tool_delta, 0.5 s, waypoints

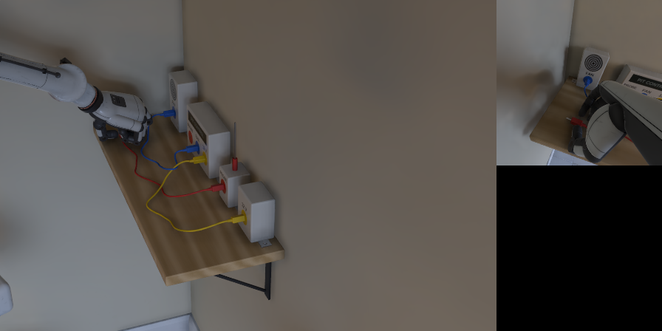R -309 1051 1864, -9 93 36, 95 -3 30, 12, tips 25 43 155, 25 90 157, 9 61 105, -14 57 94, -30 55 84. Base. Camera 1050, 1 52 85, 100 -1 0

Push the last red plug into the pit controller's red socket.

R499500501500500500492t500504500i501492500m500500500r500500500l500500500 B500500500
